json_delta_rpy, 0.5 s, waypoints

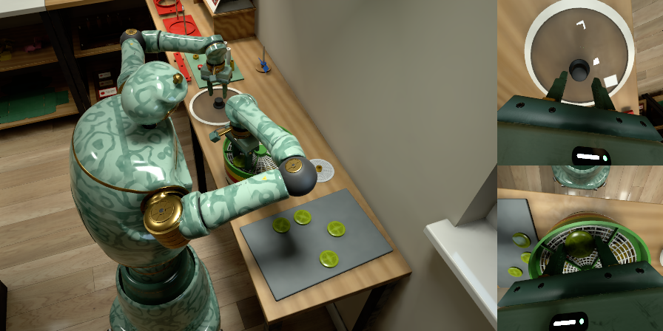R 346 12 146, -1 1 -100, -31 95 1, 54. L 391 448 65, 0 0 -100, -81 59 0, 46. Base. Camera 78 -827 1107, 22 63 -75, 94 -33 0

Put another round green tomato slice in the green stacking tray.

{"right": {"position": {"x": 0.5, "y": -0.4, "z": 9.3}, "rotation": {"roll": 0.0, "pitch": -0.7, "yaw": -0.5}, "grip": 0.55}, "left": {"position": {"x": 0.5, "y": 0.1, "z": 0.4}, "rotation": {"roll": 0.1, "pitch": 0.2, "yaw": 0.4}}, "base": {"forward": 0.2, "left": -0.2, "turn_left": 0.0}}
